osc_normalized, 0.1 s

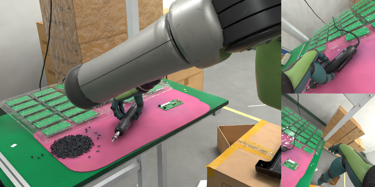R 615 -217 301, 0 0 -100, 100 0 0, 96, tips 15 -12 123, 21 106 124, 4 106 125, -13 107 122, -28 104 102. L 588 88 31, 5 2 -100, -88 -47 -5, 34, tips 18 -21 124, 20 -72 126, 4 -69 125, -12 -66 121, -27 -64 109. Camera -212 583 531, 75 -51 -41, -58 -81 -5

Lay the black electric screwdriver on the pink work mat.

[0.000, 0.000, 0.000, 0.000, 0.000, 0.000, -1.00, 0.000, 0.000, 0.000, 0.000, 0.000, 0.000, 0.000, 0.000, 0.000, 0.000, 0.000, 0.000, 0.000, 0.000, 0.000, 0.000, 0.000, 0.011, 0.000, 0.000, 0.000, 0.07, -0.006, 0.007, 0.000, 0.000, -0.012, 0.000, 0.000, -0.018, 0.000, 0.000, -0.018, 0.003, 0.000, -0.031, 0.000]
